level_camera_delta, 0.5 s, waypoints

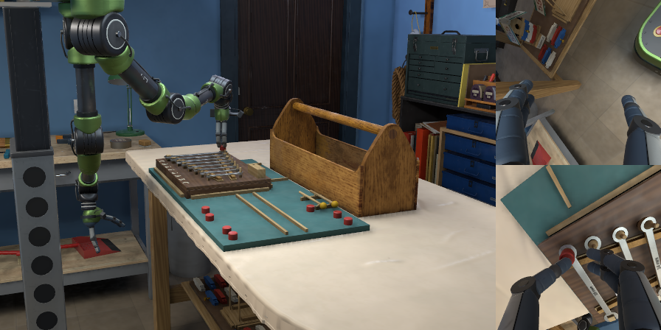R -101 461 2289, 0 100 -2, -5 -2 -100, 22, tips 0 -19 143, 12 20 146, -12 21 146. L -574 864 2321, 50 84 22, -52 49 -70, 126, tips 0 75 145, 12 -74 147, -12 -74 147. Base. Camera 1528, 0 23 97, 100 0 0

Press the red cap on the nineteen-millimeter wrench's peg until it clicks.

R500481495497500501506t500495503i500500500m500500500 L501500501500500500500 B500500500
